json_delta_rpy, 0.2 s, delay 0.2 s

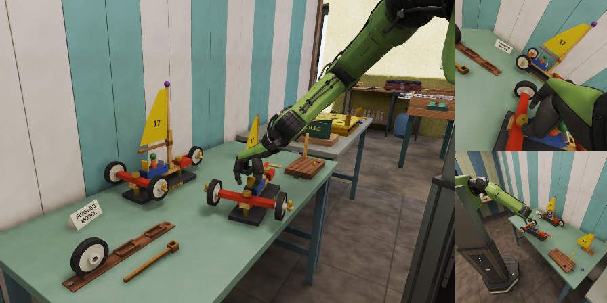R 280 -457 127, 2 -3 -100, 53 -85 3, 22, tips 15 21 124, 15 72 126, 6 43 74, -10 40 66. Base. Camera 703 266 493, -42 -86 -31, -90 43 3

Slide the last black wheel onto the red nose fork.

{"arm": {"position": {"x": -0.1, "y": -0.9, "z": -6.2}, "grip": 0.21, "thumb": {"thumb_x": -0.1, "thumb_y": 1.2, "thumb_z": 0.0}, "index": {"index_x": 0.1, "index_y": -2.1, "index_z": 0.0}}}
